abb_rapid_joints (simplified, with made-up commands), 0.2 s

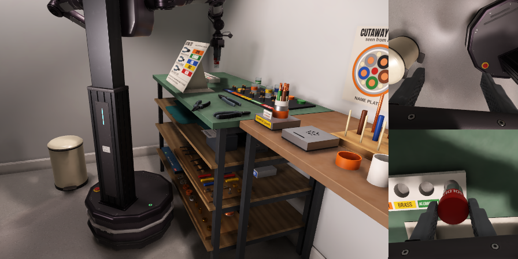R joints 98 36 -115 62 -76 15 163, 600 -317 1008, 0 0 -100, -73 -68 1, 40. L joints 71 81 -117 134 -56 -32 103, 231 281 878, 0 0 -100, -50 -87 0, 75. Torso joints 826. Base. Camera -1145 -885 1187, 87 36 -35, 39 -92 2
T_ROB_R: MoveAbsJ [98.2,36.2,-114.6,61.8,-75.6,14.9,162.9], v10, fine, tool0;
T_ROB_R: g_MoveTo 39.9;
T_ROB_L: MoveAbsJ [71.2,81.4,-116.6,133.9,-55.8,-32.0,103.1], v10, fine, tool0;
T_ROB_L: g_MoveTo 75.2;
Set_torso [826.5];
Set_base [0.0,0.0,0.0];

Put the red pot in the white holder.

T_ROB_R: MoveAbsJ [97.9,34.9,-114.3,60.2,-75.8,15.2,163.9], v40, fine, tool0;
T_ROB_R: g_MoveTo 30.4;
T_ROB_L: MoveAbsJ [71.3,81.6,-116.6,134.2,-56.0,-32.1,103.3], v10, fine, tool0;
Set_torso [825.6];
Set_base [0.0,0.2,0.0];
